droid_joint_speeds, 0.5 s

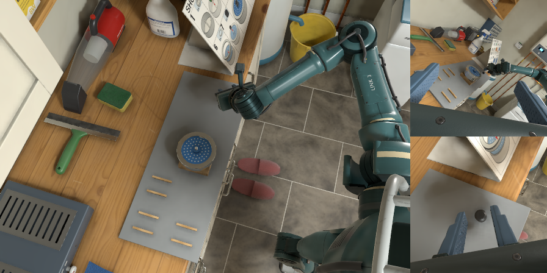R joints 109 78 -128 117 -139 81 108, 436 -495 56, 35 -59 -73, -86 -51 0, 35. L joints 27 31 16 117 -75 81 -5, 430 201 297, 35 -94 -7, -84 -34 42, 110. Torso joints 418. Base. Camera 354 106 1064, 11 -39 -91, -98 -19 -4

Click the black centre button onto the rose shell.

[-0.32, -0.03, 0.19, -0.14, -0.09, -0.12, 0.03, 0.69, -0.01, 0.00, 0.00, 0.00, 0.00, 0.00, -0.01, 0.00, 0.002, 0.000, 0.000, 0.000]
